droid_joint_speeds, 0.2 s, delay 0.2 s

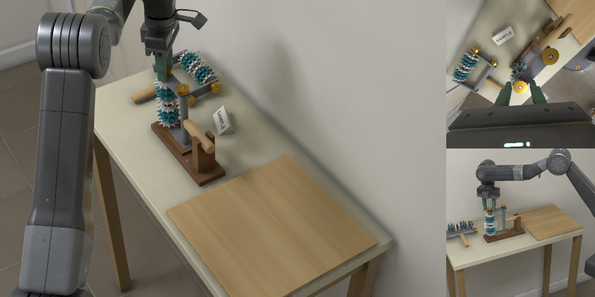R joints -31 55 41 0 85 -84, 675 290 192, 0 0 -100, -91 -42 1, 38. Torso joints 492. Camera -207 -527 1102, 58 43 -70, 59 -80 0

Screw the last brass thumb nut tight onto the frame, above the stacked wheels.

[0.00, 0.02, -0.04, 0.00, 0.05, -1.52, 0.65, 0.000]
